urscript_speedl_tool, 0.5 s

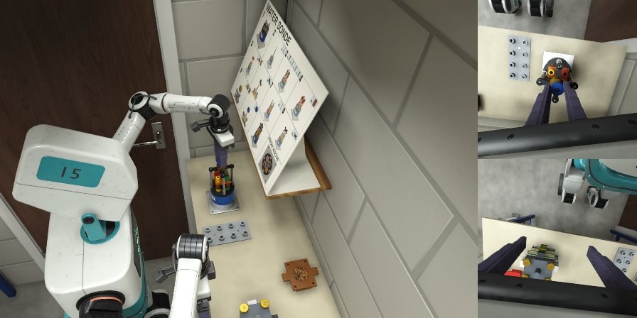R -98 992 436, 0 100 0, -25 0 97, 128. L -60 1015 968, 0 100 0, -47 0 88, 25. Base. Camera 1254, 0 72 70, 100 -1 0

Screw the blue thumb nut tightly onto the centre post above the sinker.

speedl(in_tool([0.000, 0.000, 0.000, 0.00, 0.00, 0.00]), a=5) # right
rq_move(0) # right
speedl(in_tool([0.000, -0.002, 0.000, 0.00, 0.00, 0.59]), a=5) # left
rq_move(255) # left
set_base([0.000, 0.000, 0.000])
